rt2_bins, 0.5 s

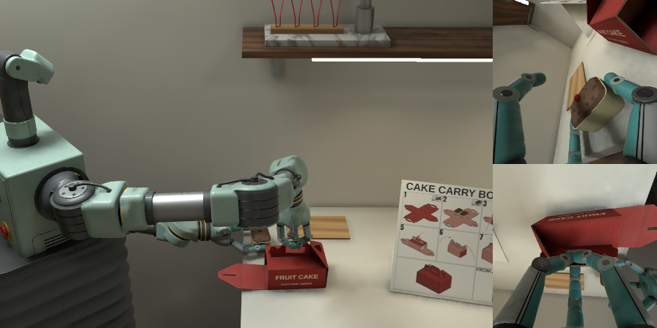R 585 -309 120, 17 3 -98, -28 96 -2, 0, tips 0 -7 146, 6 0 145, -8 5 147. L 614 -130 56, 86 -51 -7, -48 -72 -50, 100, tips 0 58 147, 50 -29 147, -51 -29 147. Base. Camera -366 -1282 1102, 55 68 -48, 78 -63 0

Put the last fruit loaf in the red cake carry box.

0 129 130 127 121 132 128 234 128 128 128 128 128 128 128 128 128 128 128 128 128 129 127 76 128 128 128 128 128 128 128 128 128 128 128 128
